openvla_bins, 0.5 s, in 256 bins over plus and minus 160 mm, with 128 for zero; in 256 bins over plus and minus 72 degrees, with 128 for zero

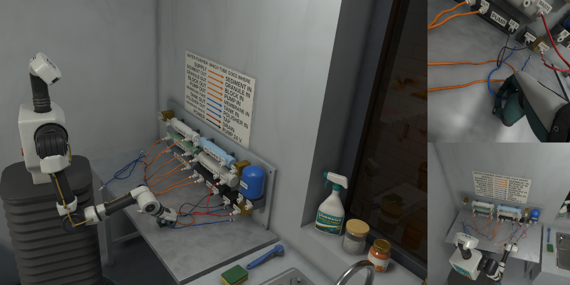R -220 392 1798, -12 83 54, 87 -17 45, 0, tips 17 36 107, 19 52 108, 6 44 65, -10 41 58, -21 40 53. Base. Camera 1970, 5 -90 -44

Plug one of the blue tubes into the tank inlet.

115 116 112 128 125 127 1 128 128 128 128 128 128 128 129 126 128 129 127 128 129 127 128 128 128
